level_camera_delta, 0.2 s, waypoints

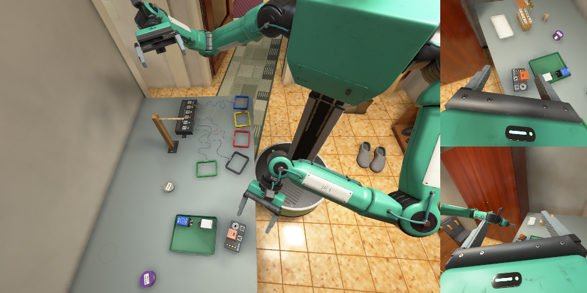R -202 337 542, 37 11 -92, -93 0 -37, 110. L 42 686 144, -39 69 -62, -84 1 54, 92. Camera 922, -8 84 53, 99 10 0

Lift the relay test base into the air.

R500500500500500500500 L474545505509490496500
